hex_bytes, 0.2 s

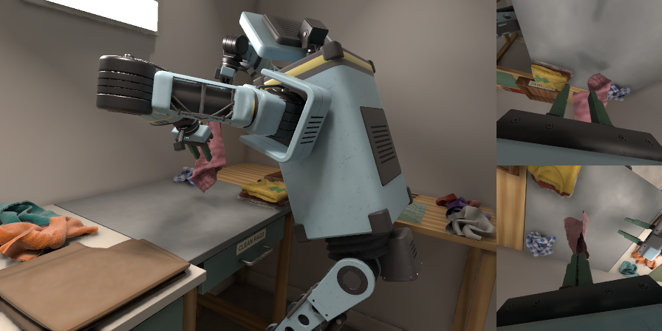R -100 7 1184, -20 98 -2, 4 -1 -100, 2. L -135 179 1016, 27 76 59, -90 -2 44, 35. Base. Camera 1192, 1 19 98, 100 -7 0

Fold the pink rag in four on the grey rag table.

80F8167EF8567F899AF967EF8168187BF7BA7AAAE1800800800
